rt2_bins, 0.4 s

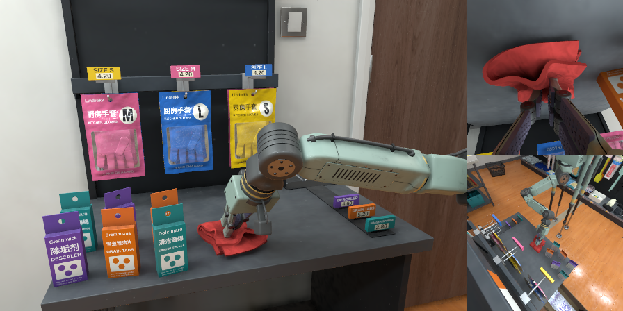R 751 199 737, 60 13 -79, -4 99 14, 8. Base. Camera 163 389 1056, 92 -31 -26, -32 -95 -2

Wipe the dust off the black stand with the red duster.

0 164 130 128 128 125 129 246 128 128 128
